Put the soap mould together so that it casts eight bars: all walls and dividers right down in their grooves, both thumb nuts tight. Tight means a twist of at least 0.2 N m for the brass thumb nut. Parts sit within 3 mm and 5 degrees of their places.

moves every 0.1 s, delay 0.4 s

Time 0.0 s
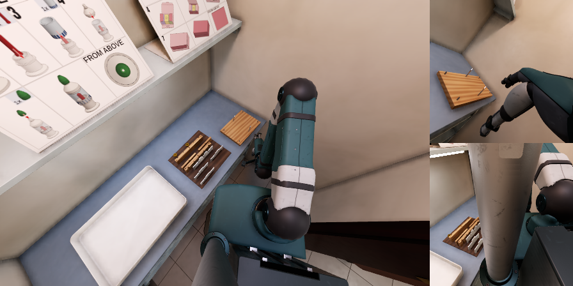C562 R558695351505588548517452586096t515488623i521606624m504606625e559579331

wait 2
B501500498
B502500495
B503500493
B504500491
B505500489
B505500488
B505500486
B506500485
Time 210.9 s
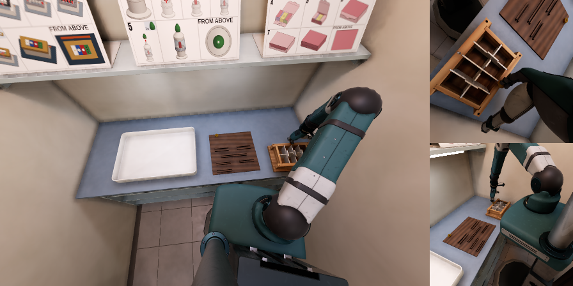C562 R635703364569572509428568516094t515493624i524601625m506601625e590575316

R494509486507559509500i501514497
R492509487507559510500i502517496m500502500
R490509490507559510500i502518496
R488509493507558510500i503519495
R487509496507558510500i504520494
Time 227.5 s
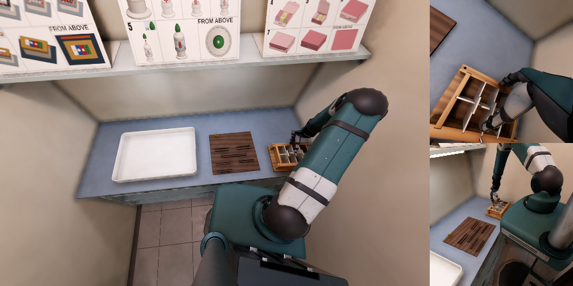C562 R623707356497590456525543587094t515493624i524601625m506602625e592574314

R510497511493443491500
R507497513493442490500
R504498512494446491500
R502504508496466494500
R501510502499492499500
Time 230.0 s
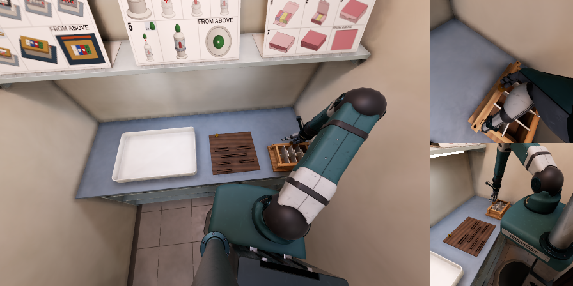C562 R619708367452585522587549502095t515493624i525604625m508601624e592574315

R491495506m496502501
Rm497500500
Rm499500499
Rm501500499
R499499500500499500500t500508501i500495500m501498499
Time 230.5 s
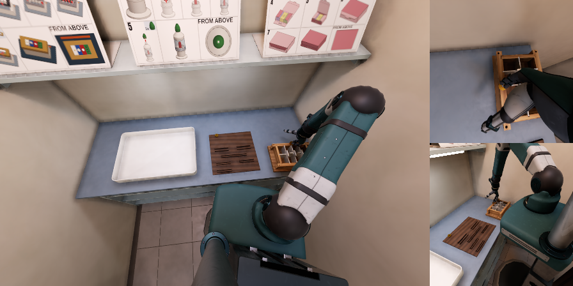C562 R619705371466576555566561456094t515493624i524601626m507601627e590573315

R500493500500496499500t500514500i500489499m501490499
R500488499501491497500i500490499m500489499
R500492499501480493500t500510500i500490500m500488500
R501500499501470490500t500512500i500487500m500488500
R502505498500466488500t500513500i500487500m500488500
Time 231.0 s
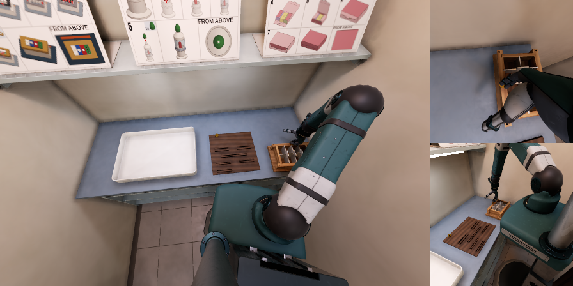C562 R618705372465576554566561456091t515494624i524599626m506601626e589572315

R502505498500466487500t500511500i500488500m500488500
R502505498500466486500t500508500i500495500m500490500
R502505498499466485500t500502500i500495500m500495500
R502505498498466484500t500502500m500496500
R503506498497467484500t500506498i499495499m500497499
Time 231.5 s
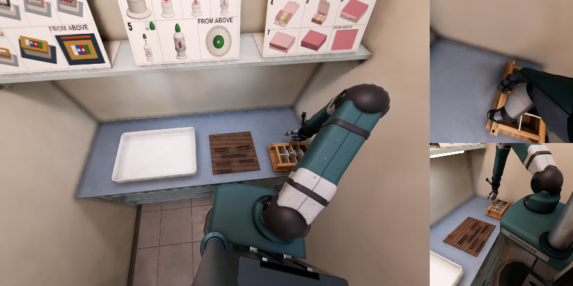C562 R619703370457583536587549494047t515516624i524578625m506580625e589570313

R504506498497468483500t500500499i500499500m501500500
R504505498497468482500t500499500m500500501
R504505499496468481500t500498501m500500501
R505505500495469481500i500501500
R505505500495470481500
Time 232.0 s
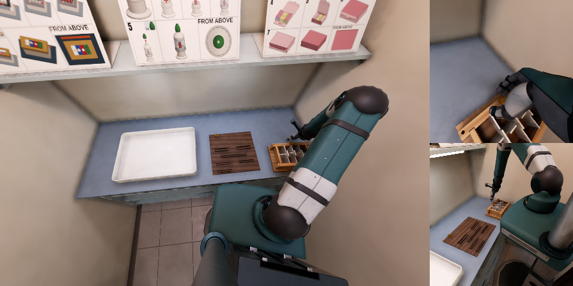C562 R621706368469595508584524548032t515524624i523570625m506571625e591572314

R505505499495472481500
R504504499496478484500
R502502500497484489500
R501501500498492494500
R501500500
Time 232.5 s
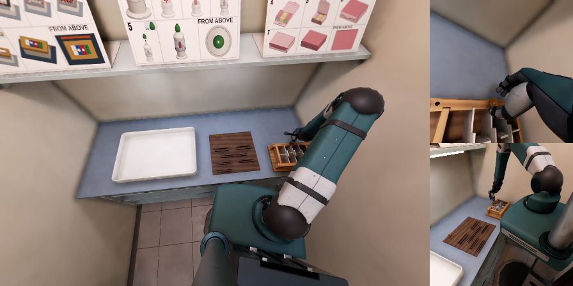C562 R625709367504600491548506587034t515522624i524571625m507571626e591574315

hold
hold
hold
R500508500
R500515500
R500518501
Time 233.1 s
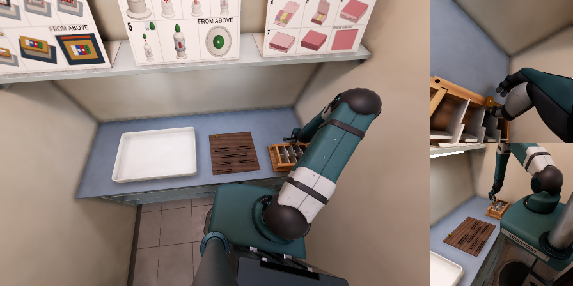C562 R627710367520597490531504595034t515522624i524571625m507571626e591575316

R500516501
R500510500
hold
hold
hold
Rt500505500i500496500m500494500
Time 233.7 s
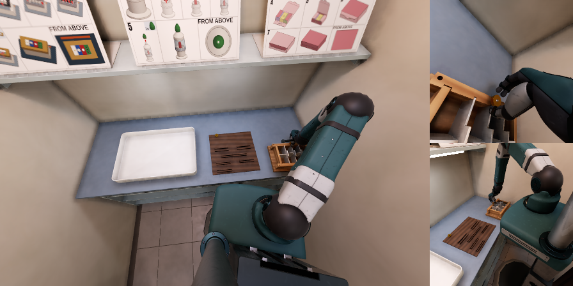C562 R627717367520597490531504595034t515522624i524571625m507571626e592581318

hold
Rt500505500i500496500m500494500
Rt500504500i500496500m500494500
Rt500504500i500496500m500494500
Rt500499500i500496500m500499499
Ri500495500
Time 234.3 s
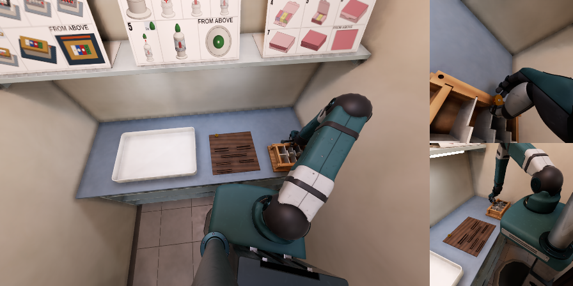C562 R627717367520597490531504595027t515526624i524569625m507567626e593582318

Ri500495500m500500499
Rt500507499i500498500m500496499
Rt502520495i498493497m499491497
Rt503530489i497487495m499486494
Rt503525491i498488496m499488495
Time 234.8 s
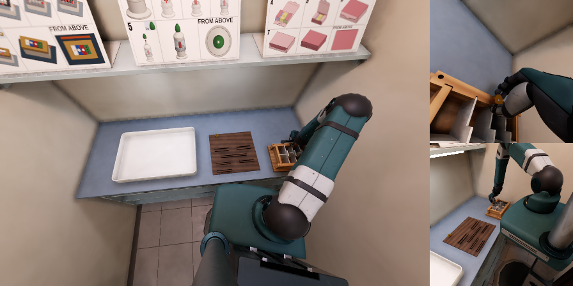C562 R627717367520597490531503595022t515527625i524563625m507564625e593582318

Rt503523492
Rm500488495
Ri498488496
hold
R499500500t504526490i498487495m499486494
Rt503525491m499487495
Rt504526490m499486494
Rt504529488i497486495m499485493
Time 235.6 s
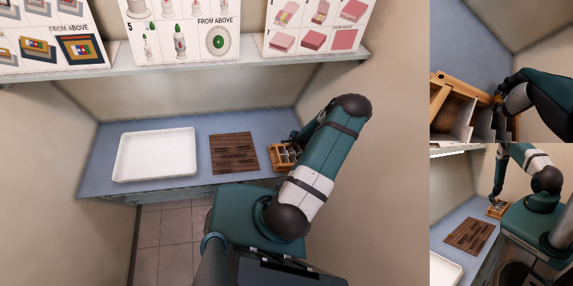C562 R627717367520597490531503595017t514530624i524562625m506562625e592582318

Rt505533486i497485494m499483492
Rt505532486
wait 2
R501499500502504502500
R501499500503508504500
R502499500505512506500
R503499499506514508500
R503499499506515508500
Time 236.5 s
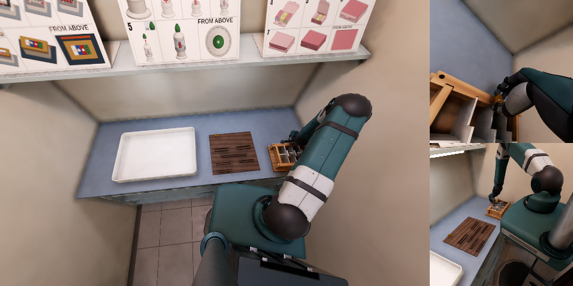C562 R626717367520598490532503595016t514530624i524560625m505562625e592582318

R503499499506515509500
R503500498506516509500
R503500498506516508500
R503500498507515508500
R503500498507515508500
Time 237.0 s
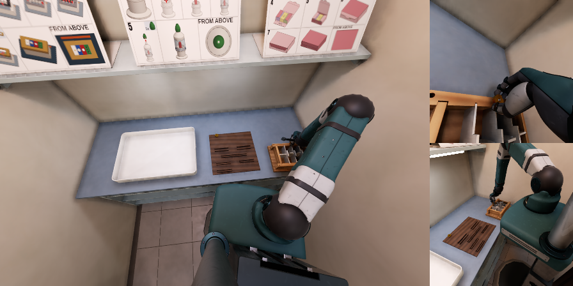C562 R627717367507600496550500587015t514531624i525560625m505562625e594582317

R503500497506516509500
R503500497506516509500t508531486m500483491
R503501497506515508500
R502501497506515508500
R502501497505513507500t511533487m498483493
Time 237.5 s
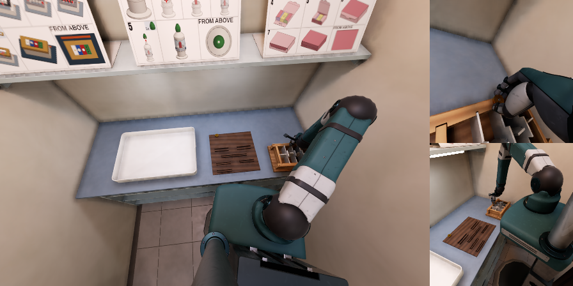C562 R627717367492599508572500569015t512531624i525560625m505562625e595582316

R502501497504510506500
hold
Rt512534485m500483493
R501502497500501501500
hold
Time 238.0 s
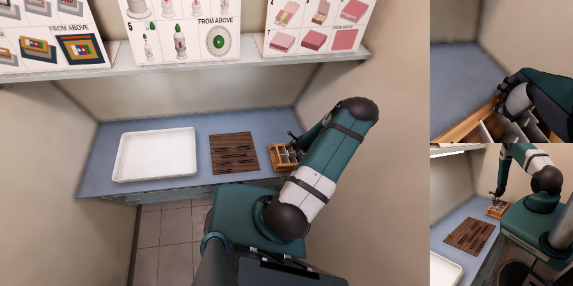C562 R628717367481595524588506547016t510529624i525559625m506562624e597583316

hold
Rt504525491i497491497m498488496
Rt501509498i499497499m499496499
Rt500499500i500501500m500501500
Rt501497500i501503500m501503500
Rt501496500i500505500m501505500
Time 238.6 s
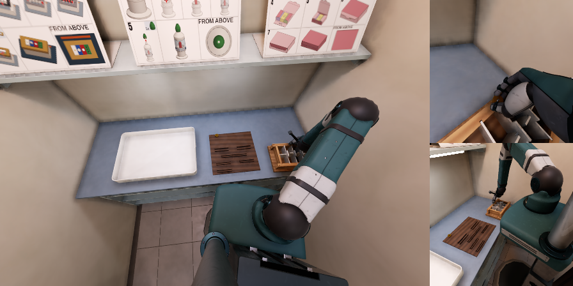C562 R628717367481595526589506545016t516530624i524559624m507561624e597583315

Rt500493499i500510500m500511501
R499501499i499510500m499513501
Rt499497499i499506500m499513502
Rt499500500m499511502
Rm499509503
Ri500500501
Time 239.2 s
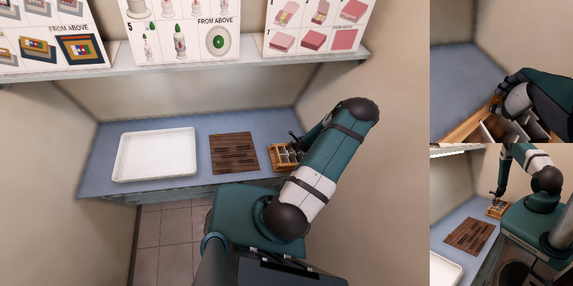C562 R628717366480595526589507544026t516524625i525565625m507565623e597583316

Rm499507503
Rt500501500m500507503
R500503501499499500500m500507503
R500503501497494497500m500507503
R499502502494487493500
R497502504491480490500m500507503
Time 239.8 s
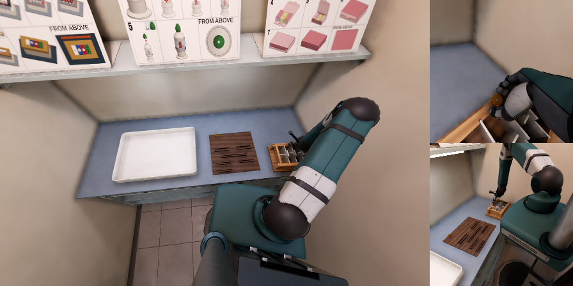C562 R628717366480595526590506544036t515521624i524572626m506574624e597582316

R496502505489475487500m500506503
R496502505488473485500
R495501505488472485500
R494501505488473485500m501500500
R495500504490474486500m500494498
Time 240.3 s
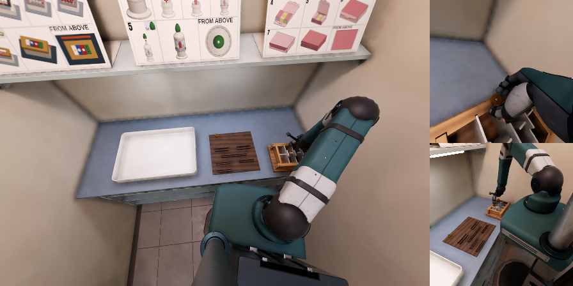C562 R628717366488598513578502562036t515522624i524571626m506575626e596582316

R496500502492479489500m500493498
R497500501494485492500m500495498
R499500501497492496500
hold
hold
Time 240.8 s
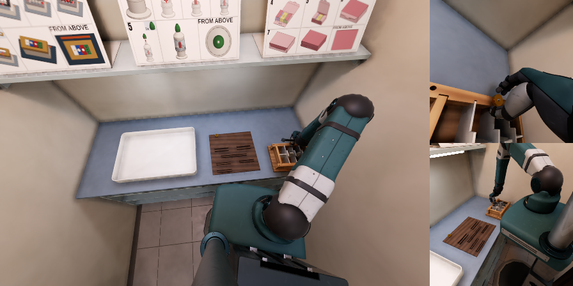C562 R627717367514599492540501592036t515522624i524571626m506575627e593582318

Rt500504500i500494499m500495500
R499500500500500500500
Ri500494500
Rt500503500i500496500m500495500
Rt500503500i500496500
Rt500503500i500495500m500495500
